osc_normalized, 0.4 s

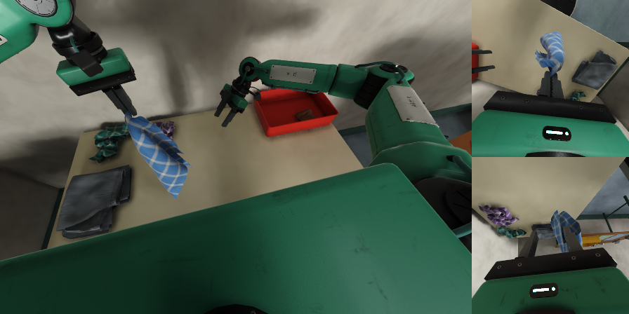R 576 -71 314, -18 60 -78, -96 -28 1, 54. L 470 165 514, -9 -3 -100, -21 98 -1, 3. Base. Head -14 60. Camera 121 -16 799, 48 -12 -87, -25 -97 0

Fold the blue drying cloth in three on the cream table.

[-0.010, 0.065, 0.013, 0.135, 0.049, 0.061, 0.10, -0.007, -0.050, -0.004, -0.016, -0.032, -0.357, 0.92, 0.000, 0.000, 0.000, 0.000, 0.000]
